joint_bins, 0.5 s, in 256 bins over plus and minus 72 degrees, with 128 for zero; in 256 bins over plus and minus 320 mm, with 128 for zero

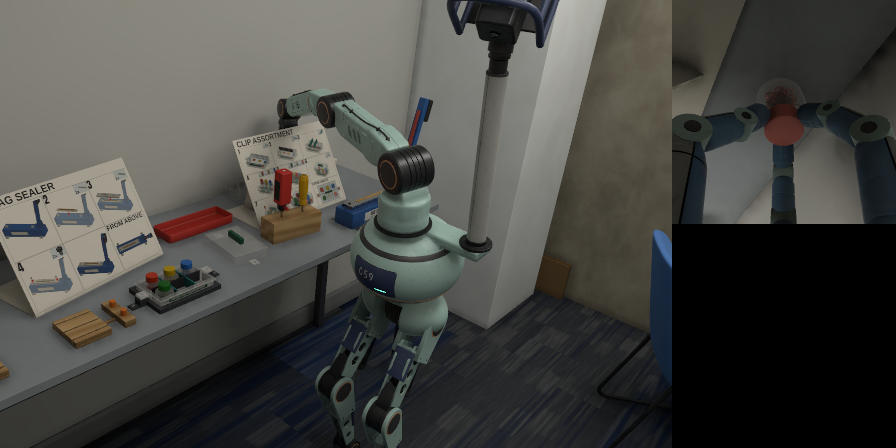R joints 107 76 37 11 62 -22, -236 -705 56, 1 -12 -99, 1 -99 12, 25, tips 0 -21 146, 18 10 146, -18 9 146. Torso joints 283. Base. Camera 1342 917 920, -69 -58 -43, -67 74 8

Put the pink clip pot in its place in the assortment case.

119 110 144 127 129 142 18 128 128 128 128 128 128 128 128 128 128 128 128 128
